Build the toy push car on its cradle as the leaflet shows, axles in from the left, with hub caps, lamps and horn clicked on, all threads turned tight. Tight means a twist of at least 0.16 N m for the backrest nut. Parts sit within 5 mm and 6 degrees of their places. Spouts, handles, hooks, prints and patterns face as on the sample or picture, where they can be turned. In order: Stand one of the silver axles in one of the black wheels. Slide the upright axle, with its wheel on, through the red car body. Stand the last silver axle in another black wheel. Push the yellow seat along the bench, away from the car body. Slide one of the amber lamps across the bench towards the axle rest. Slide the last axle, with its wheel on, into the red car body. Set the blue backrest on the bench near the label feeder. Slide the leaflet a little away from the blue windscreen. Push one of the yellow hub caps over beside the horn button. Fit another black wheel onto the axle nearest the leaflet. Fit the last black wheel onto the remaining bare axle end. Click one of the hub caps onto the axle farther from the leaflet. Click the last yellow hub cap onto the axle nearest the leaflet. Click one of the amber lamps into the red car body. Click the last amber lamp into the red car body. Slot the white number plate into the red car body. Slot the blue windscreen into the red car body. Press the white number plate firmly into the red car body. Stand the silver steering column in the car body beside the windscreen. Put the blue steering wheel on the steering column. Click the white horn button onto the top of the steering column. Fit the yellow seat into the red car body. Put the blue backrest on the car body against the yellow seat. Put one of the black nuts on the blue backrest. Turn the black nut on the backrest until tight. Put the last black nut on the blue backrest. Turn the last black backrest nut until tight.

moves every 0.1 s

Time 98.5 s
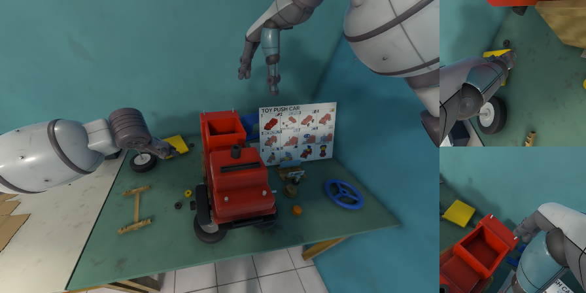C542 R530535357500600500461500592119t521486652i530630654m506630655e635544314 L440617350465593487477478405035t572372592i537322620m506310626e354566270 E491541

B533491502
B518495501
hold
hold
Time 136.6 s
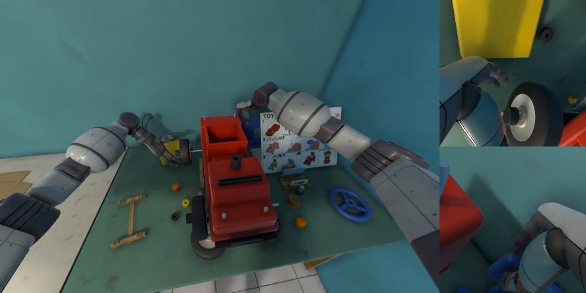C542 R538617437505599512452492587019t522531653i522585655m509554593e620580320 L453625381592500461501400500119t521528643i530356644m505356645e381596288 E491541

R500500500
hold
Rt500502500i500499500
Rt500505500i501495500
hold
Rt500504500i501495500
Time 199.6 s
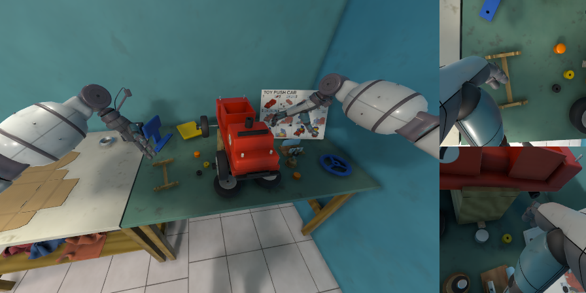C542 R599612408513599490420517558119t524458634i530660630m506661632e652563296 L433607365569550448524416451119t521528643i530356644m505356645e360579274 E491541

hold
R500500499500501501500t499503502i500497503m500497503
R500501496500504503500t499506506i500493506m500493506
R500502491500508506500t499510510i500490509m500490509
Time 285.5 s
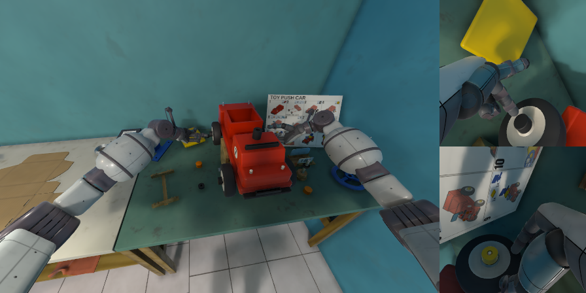C542 R574621418403499526499600500026t521526653i522590654m509554592e637607289 L486626416595518524528415455000t581392604i524430656m508446593e389607287 E491541

Lt456555493
Rt500499501i500503501m500500502 Lt458553494i498506498
Rt500490502i501513502m499499514 Lt459553494
Rt500476502i505527502m498516541 Lt459553494i497504499
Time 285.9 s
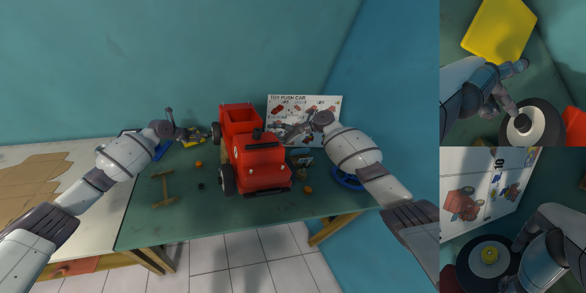C542 R574621418403499526499600500034t521520655i523598656m508553601e636607289 L486626416595518524528415455000t578394607i524431656m508446593e389607288 E491541

Rt500468499i507529500m499554557 Lt458554492i497505499
Rt501472497i508523498m501567545 Lt460553490
Rt500481496i507514497m502556521 Lt460552494
Rt500491498i505509498m502532503 Lt457554494i497506498
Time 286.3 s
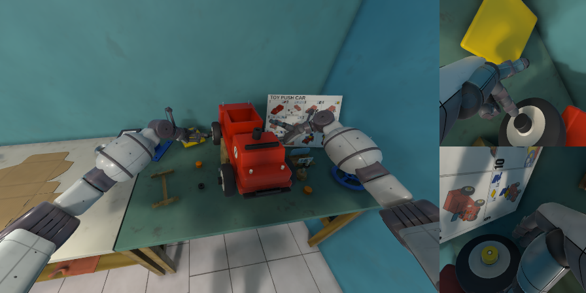C542 R574621419403499526499600500114t521489652i532626654m508619654e636607289 L486626416595518524528415455000t581392604i524431656m508446593e389607288 E491541

Rm501515500 Lt459552495
Lt459552495
Lt459552495i497506498
Rt500504501i500499500m500499500 Lt457553494
R502497495500499498500t500508501i500496501m500495500 Lt459552495
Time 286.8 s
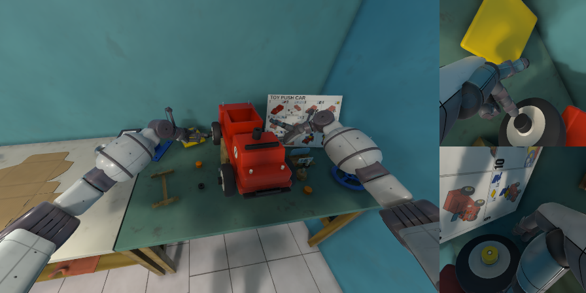C542 R574621419403499526499600500119t521487652i534630654m509630654e636607289 L486626416595518524528415455000t581392604i524431656m508446593e389607288 E491541

R505493487500498494500t500511501i500493501m500492500 Lt459552495
R509487477501496490500t500511500i500491500m500489500 Lt459552495i496506498
R511483469501495486500t500511500i500490500m500489500 Lt459551496
R511482464500494483500t500511500i500490500m500489500 Lt458553494
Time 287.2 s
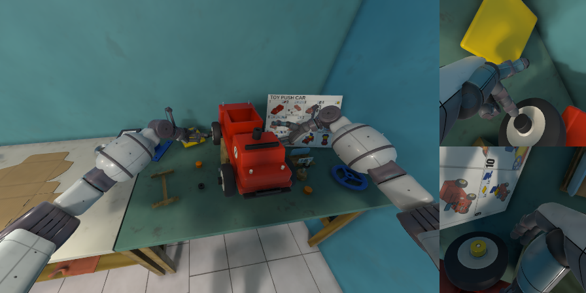C542 R577617410403512522512599501098t521501653i534619654m509618654e644602284 L486626416595518524528415455000t581392604i524431656m508446593e389607287 E491541

R510482463499493482500t500511500i500490500m500489500 Lt458553494
R508483464499493482500t500511500i500489500m500489500 Lt459552495i496506498
R507483466500493482500t500511500i500489500m500489500 Lt459552495i496507498
R506486466500492482500t500511500i500489500m500489500 Lt460551496
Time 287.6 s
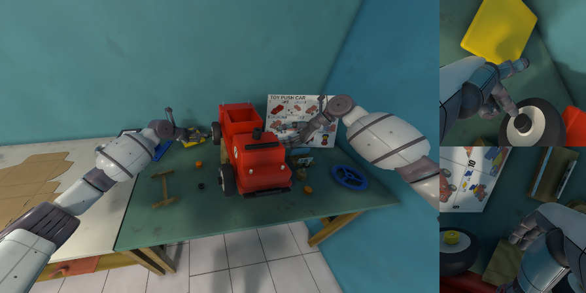C542 R581611394408537514538593503071t521514653i534606654m509605654e655590278 L486626416595518524528415455000t581392604i524431656m508446593e389607288 E491541

R506487466499493482500t500510500i500489500m500488500 Lt460551496i496507497
R507491466499493482500t500507500i500489500m500490500 Lt458553495
R508494466499493482500t500505500i500496500m500497500 Lt458553495i496506498
R510498466500493482500t500497500 Lt459551496i495503498
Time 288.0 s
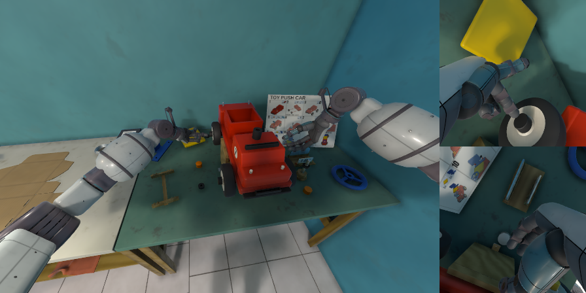C542 R584608379420560506560580507049t521524653i534594655m509593654e661580273 L486626416595518524528415455000t581392603i525433656m508446593e389607288 E491541

R512500467500494482500t500499500i500498500m500499500 Lt459551496i496503498
R513504467500494482500t500504500i500496500m500497500 Lt460551496i496506498
R514507467500494482500t501517497i499491499m500491498 Lt458553494
R515513468500494482500t500502500i500499500m500499500 Lt457553494i497505499
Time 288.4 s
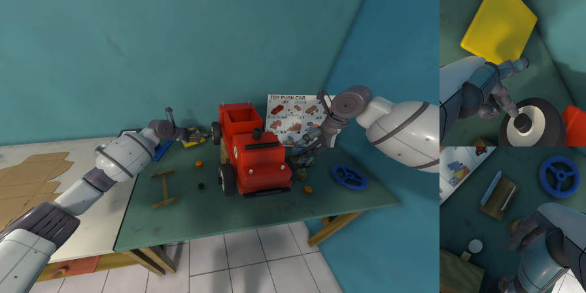C542 R590611365438579501578561513043t522527653i533590654m509591654e667572267 L486626416595518524528415455000t581392604i524432656m508446593e389607288 E491541

R516518469500494482500 Lt459552495i497506498
R517524470500495482500 Lt459551496
R518528471500496482500 Lt459551495
R518533472499497482500 Lt457553494
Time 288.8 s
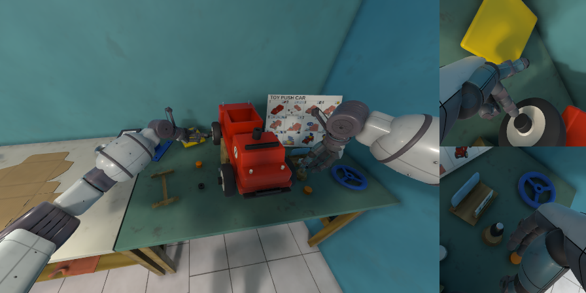C542 R599621352461592498590539519046t521525653i534591655m509591654e670566261 L486626416595518524528415455000t581392603i524432656m508446593e389607288 E491541

R517535475499497483500t500499500 Lt458553494
R514530480500498486500 Lt459551496i496506498
R510522486500499490500 Lt459551495
R505512492500499494500 Lt459551496
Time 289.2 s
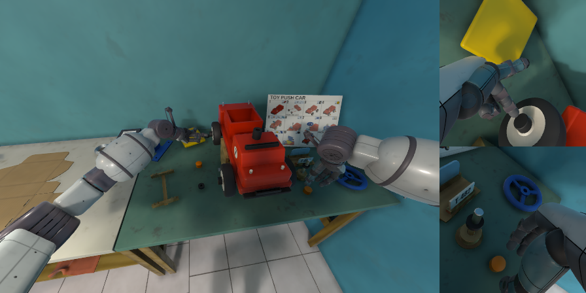C542 R605633343480598497596520522047t521524653i534591655m509591654e671566258 L486626416595518524528415455000t581392603i524432656m508446593e389607288 E491541

R502505498 Lt458553495
Lt458553494
Lt459551496i496506498
Lt459551496i496507498
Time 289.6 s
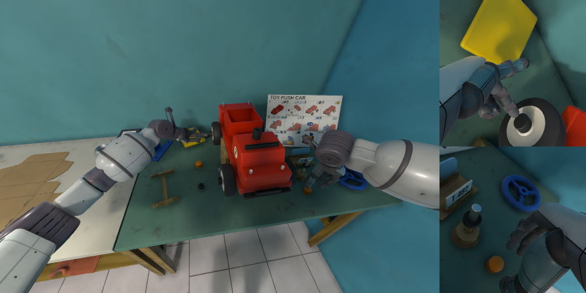C542 R606635343483598497596518522047t521524653i534591655m509591654e671567258 L486626416595518524528415455000t581392604i524432656m508446593e389607288 E491541

R500506502e499501502 Lt459551496
R500516506e497507504 Lt459551496i496507498
R500524508500501500500e495513506 Lt458553495
R500528506 Lt458552495
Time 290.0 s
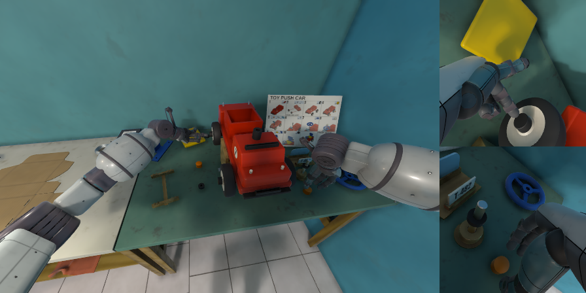C542 R606640345482598497596518522047t521524653i534591655m509591654e670570260 L486626416595518524528415455000t581392603i524433656m508446593e389607288 E491541

R500525504 Lt459551496
R499520500 Lt460551496i496506498
R499513499 Lt460551496i496507497
Lt458553495i496507497
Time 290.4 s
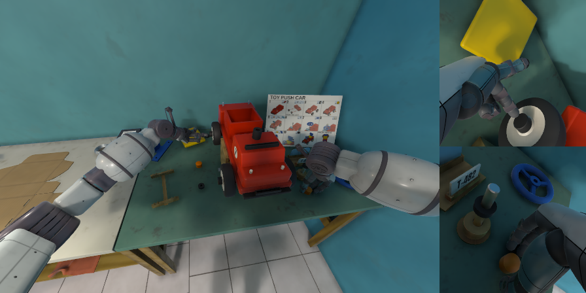C542 R606649346482598497596518521047t521524653i534591654m509591654e669574260 L486626416595518524528415455000t581392603i524433656m508446593e389606288 E491541

Lt458552495i496506498
Lt459551496
Lt460551496
Rt500504500i500497500m500497500 Lt460551496
Rt500505500i500496500m500496500 Lt458552495
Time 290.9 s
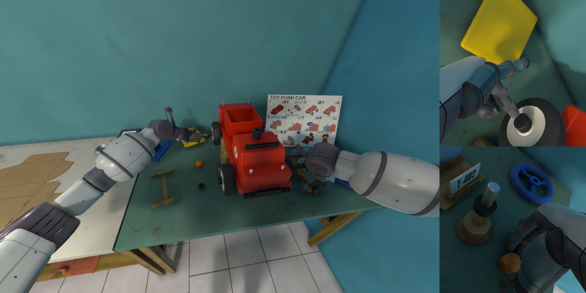C542 R606649346483598497596517521044t521526653i534590654m509590654e669574260 L486626416595518524528415455000t581392603i525433656m508446593e389607288 E491541

Ri500495500m500496500 Lt458553495
Rt500504500i500496500m500496500 Lt459551496i496506498
Rt500504500i500496500m500496500 Lt460551496
Rt500504500i500496500m500496500 Lt459551496
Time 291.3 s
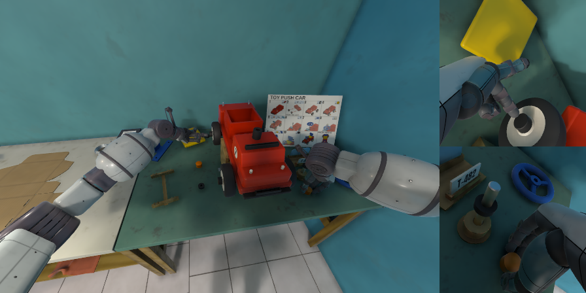C542 R606649346483598497596518521035t521530653i533586654m509586654e669574260 L486626416595518524528415455000t581392603i524433656m508446593e389607288 E491541

Rt500504500i500496500m500496500 Lt458552495i496506498
Rt500504500i500496500m500496500 Lt458552495
Rt500504500i500496500m500496500 Lt459551496
Rt500499500i500501500m500496500 Lt459551496
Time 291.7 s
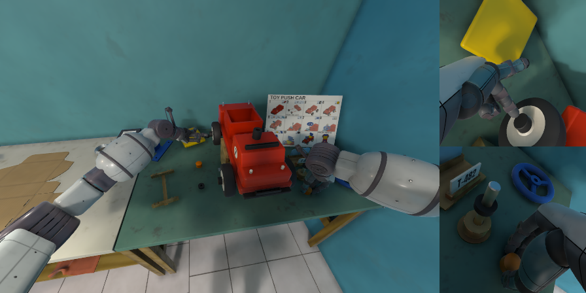C542 R605649346482598497596518521028t521533654i534582655m509581654e669574260 L486626416595518524528415455000t581392603i524433656m508446593e389607288 E491541

Rt500501500i500499500m500501500 Lt460550496
Rt501515496i499493498m500495498 Lt460550496i496506498
Rt503528491i498487496m499490495 Lt458552495i496507497
Rt502522494i499490497m500491497 Lt458552495i496507498
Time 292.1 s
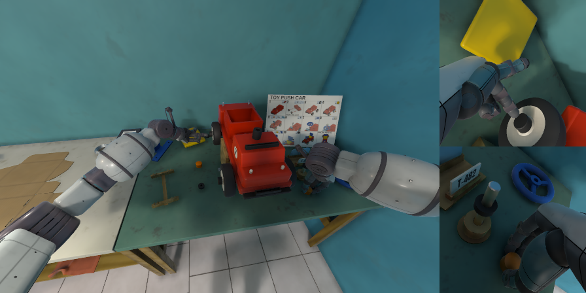C542 R605649346482598497596518521024t521536653i533581654m509581654e669574260 L486626416595518524528415455000t581392603i525434655m508446593e389607288 E491541

Rt503521494i499489497m499490496 Lt459551496i496506498
Rt503522494i499487497m500489496 Lt460551496
Rt503523493i498487496 Lt460550496i496506498
Rm500488495 Lt458552495i496506498
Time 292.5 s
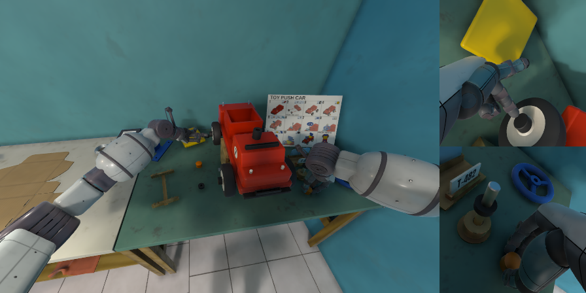C542 R605649346482598497596518521024t521537653i534581655m509580654e669574260 L486626416595518524528415455000t581392603i524432656m508446593e389607288 E491541

Rt503524492i498486496m499488495 Lt458552495
R501493501 L496497500501500501500t459551496
R502480501 L490492500502500504500t460550496
R499466502500497500500 L491481501504503508500t460551496
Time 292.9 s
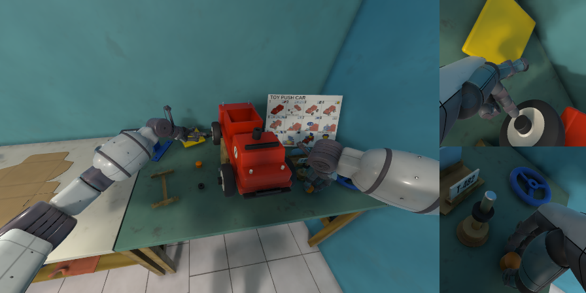C542 R606644346482598497596518522023t521537652i535581655m509580654e669572260 L483624416595522524531417453000t581392603i524433656m508446593e388605287 E491541

R494457503499493500500 L500469502506507511500t458552495i496506498
R488454506499488500500 L508462503507509513500t458552495i496507497e499472519
R483454508499484501500t503527491i497484495m500486494 L511463504507509514500t459551496e500470520
R480455508499481501500t504530489i497482494m499484493 L511464504508509515500t460551496i496506498e503470520
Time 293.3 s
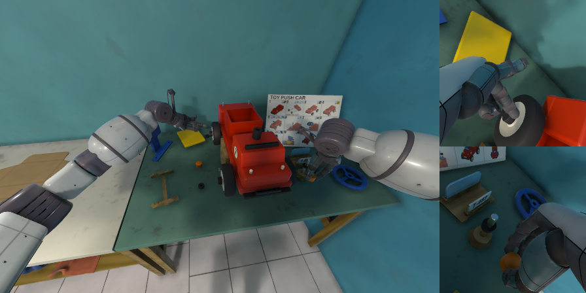C542 R600624348483598493590518539023t521537652i534581655m509580654e669568262 L486609417592537516539429441000t581392603i525435655m508446593e387595294 E491541

R479456508499481501500 L511465504508510515500t460551496e505472519
R479457507499481501500m499484493 L511467504508510514500t458552495e506472518
R480459506499480501500t504530489 L511471503507509514500t458552495
R480459506500480501500 L512472504507509515500t459551496
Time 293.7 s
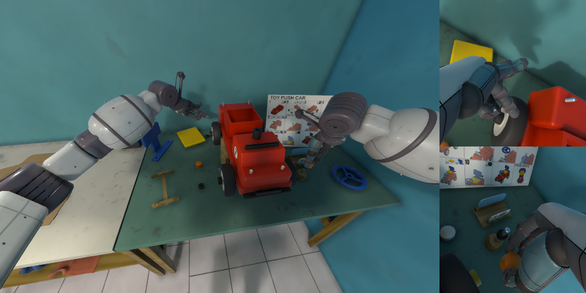C542 R592606351486598487575519563023t521537652i534581655m508580654e668567267 L490597418584554509543446428000t581392603i525433656m508446593e389584301 E491541

R481462505499481501500 L514475503507509515500t459551496
R482463505499481501500 L514478504508509515500t460550496i496506498
R482465504500481501500 L514480505508509515500t460550496i496507497
R482467503500481501500e495495513 L515482505507509514500t458552495i496506498
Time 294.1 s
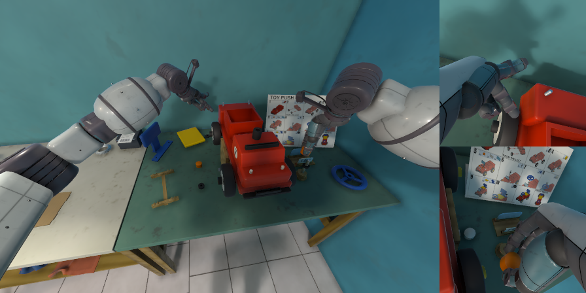C542 R584591352489598483554520582023t521537652i534581655m508580654e665567273 L496589419571570506542464417000t581392603i525434655m508446593e394574308 E491541

R483469501500480501500 L515483505507509514500t458552495
R484471500500480501500 L516485506507510515500t459551496
R485474500501481501500 L516486507508510515500t460550496i496506498
R487478499501481501500 L517488507507509515500t460550496e517477513
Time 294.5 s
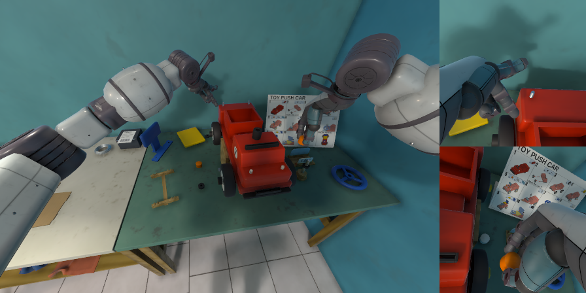C542 R579580352494598482532519593023t521537652i534581655m508580654e663566278 L501583422557582504536479409000t581392603i524433656m508446593e401565314 E491541

R488481497500481501500 L516490508507509514500t458552495e516478512
R488483496500481501500 L517490509507509514500t458552495
R488485495501481501500 L517494509507510514500t459551496
R489487495501481501500 L518494509507510514500t460550496
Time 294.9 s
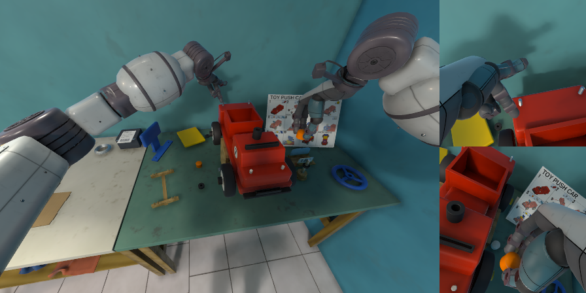C542 R573572350500598482501518598023t521537652i534581655m508580654e662565280 L508580426538592507524497403000t581392603i525434656m508446593e409556319 E491541

R490488495501481501500 L516497509507510514500t460551496i496506498
R490490495501481501500 L516498510508510514500t458552495i496507497
R490491494501481501500 L516501510507510514500t458552495i496506498
R490493494501481501500 L516502510507511514500t459551496
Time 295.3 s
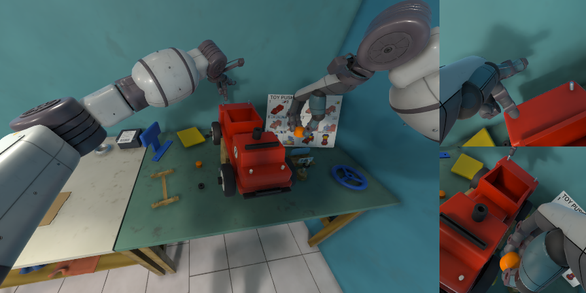C542 R569568348504599484473517595023t521537652i534581655m508580654e662564281 L514579430519597512508510401000t581392603i525434655m508446593e417551322 E491541

R491494494501481501500 L516502510507511513500t460551496e517488506
R491496494501481501500 L515506510507510513500t459551496i496506498
R491497494501481501500 L513508509507510512500t458552495
R491499494501481501500 L509513506505507508500t458552495
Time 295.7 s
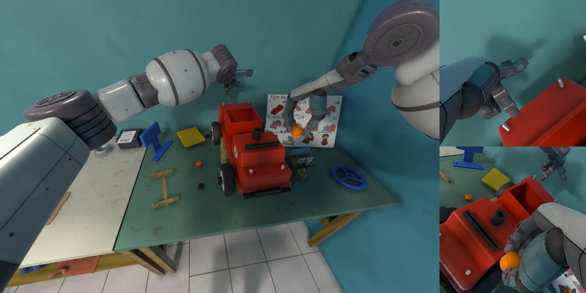C542 R565566345508599487448515584023t521537652i534581655m508580654e661565281 L519582434504598520490520402000t581392603i524433656m508446593e424548325 E491541

R492500494500480501500 L504516503502503504500t459551496
R492502493500480501500 L500514501t459551496
R492503493501481501500 Lt460550496
R493505493501481501500 L500500500t460550496i496506498
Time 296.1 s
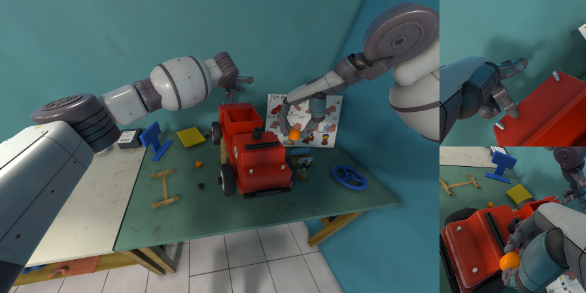C542 R562567342510599492426513566023t521537652i534581655m508580654e661567281 L520587435502598520489520403000t581392603i525434655m508446593e425550325 E491541

R494506493500481500500 Lt458552495i496506497
R495508494500481500500 Lt458552495
R496509494500481501500 Lt459551496
R496511494500481501500e500504498 Lt460551496i496503499
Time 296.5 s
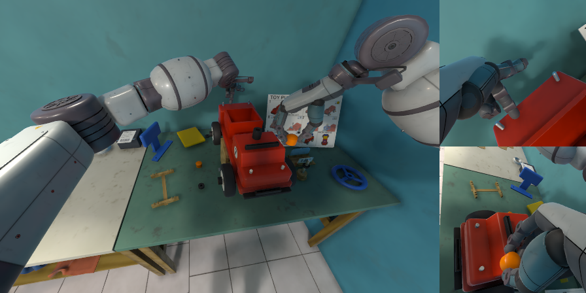C542 R560571340512599495410513542023t521537652i534581655m508580654e660570281 L520586435502598520489520403000t581392604i525436654m508446593e425550325 E491541

R497512494500481501500i496481493 Lt459551496i496502500
R497513494500481501500 Lt457554494
R497514494500481500500 Lt457553494i497506498
R498515494500481500500 Lt459552495i497506498
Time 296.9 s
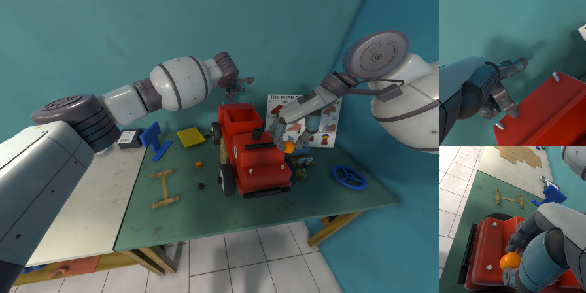C542 R559577338512599499402512515023t521537652i533581654m508580654e659573282 L520586435502598520489521403000t581392603i524433656m508446593e425550325 E491541

R498516494499481500500 Lt459551496
R499517495499481500500 Lt459551495
R499518495500482501500 Lt457553494
R499519496500487501500 Lt457553494
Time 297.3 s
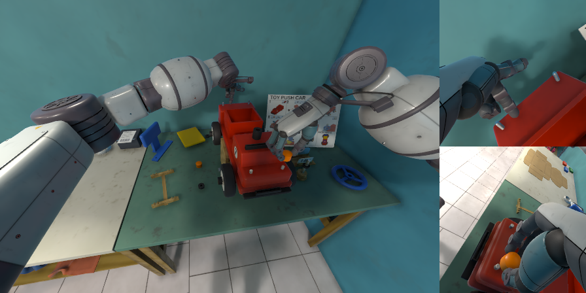C542 R558583336511599502401511491023t521537652i533581654m508580654e658577282 L520586435502598520489521403000t581392603i524433656m508446593e425550325 E491541

R500519497500493500500 Lt459552496
R500514499 Lt459552495i496506498
Lt459551496
R500501500 Lt458553495
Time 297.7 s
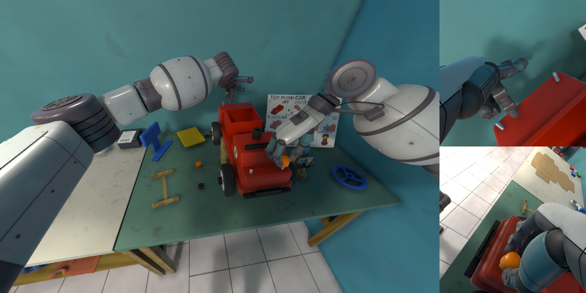C542 R558588335511599503402511485023t521537652i533581654m508580654e658580281 L520586435502598520489521403000t581392603i524433656m508446593e425550325 E491541

R500500500 Lt457553494i496506498
Lt459551496
R500501500499500500500 L500502500t459551496
R500503499498499499500 L500503500t459551496
R500504499498499499500 L499504500t459551496
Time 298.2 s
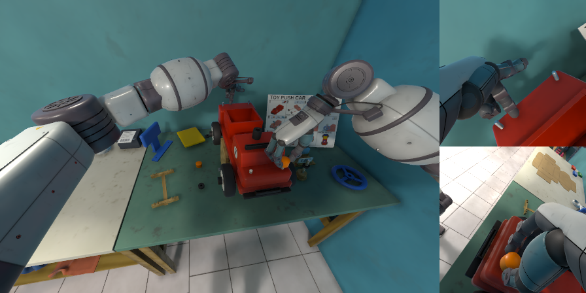C542 R558589335512599501402512484023t521537652i533581654m508580654e657580281 L520587435502598520489521403000t581392603i524433656m508446593e425550325 E491541

R501505499498499499500 L499504499t458553495i496506498
R501505499 L499503499t458553495i496506498
R500505499499500500500 Lt459551496
R500505500 Lt459551496i496506498
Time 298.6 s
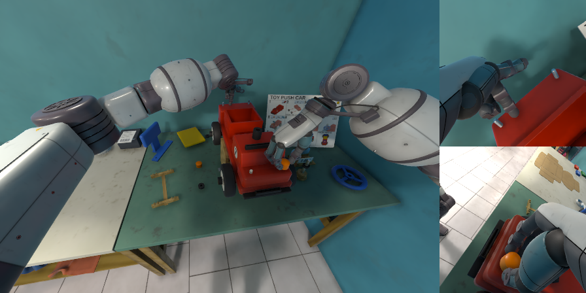C542 R558591334512599499402512484023t521537652i533581654m508580654e657581281 L519588435502598521489521403000t581392603i524433656m508446593e425551325 E491541

R500506500 Lt459551496
R500506500t503529490i498481494 L500501500t458553495
R500505500 Lt458552495
R500504500 Lt459551496
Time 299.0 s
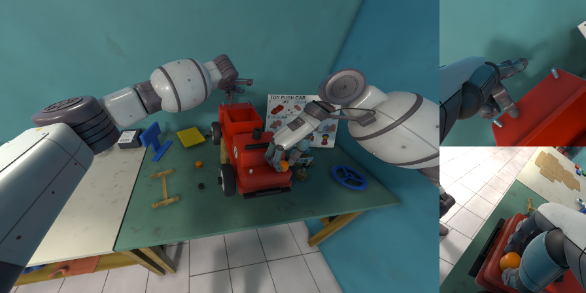C542 R558594334512599499402512484023t521537652i534581654m508580654e657581280 L519588434502598520489521403000t581392603i524433656m508446593e425551325 E491541

Lt460551496i496506498
Lt460551496i496507497
R500500500 Lt458552495i496507498
Lt458553495i496506498
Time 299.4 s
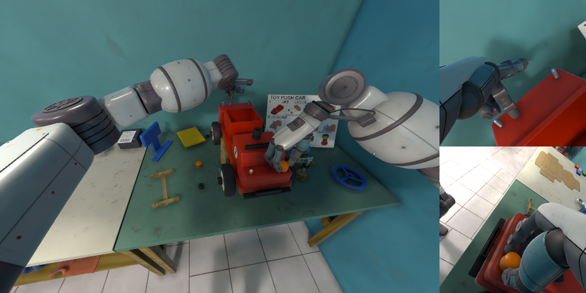C542 R558594334512599499402512484023t521537653i534581654m508580654e657581280 L519588434502598520489521403000t581392603i525434655m508446593e425551325 E491541

Lt459551496
Lt460551496i496506498
Lt459551496i496506498
Lt458552495
R500501500 Lt458552495
